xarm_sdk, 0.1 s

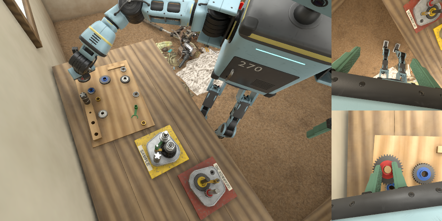R 282 -807 853, -25 -43 -87, -86 50 0, 23. L 394 177 1181, 0 0 -100, 0 -100 0, 110. Base. Camera 724 -252 1624, -47 -9 -88, -34 93 9
right.set_servo_cartesian([281.8, -807.4, 852.6, -179.8, -29.7, -120.4])
right.set_gripper_position(177)
left.set_servo_cartesian([394.2, 177.2, 1181.4, -179.9, 0.1, 0.1])
left.set_gripper_position(850)
base.move(0.0, 0.0, 0.0)

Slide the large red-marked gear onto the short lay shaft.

right.set_servo_cartesian([314.7, -781.0, 887.0, -179.9, -29.9, -116.4])
right.set_gripper_position(8)
left.set_servo_cartesian([394.5, 177.3, 1181.1, -180.0, 0.1, 0.1])
base.move(-0.1, 0.1, 0.0)
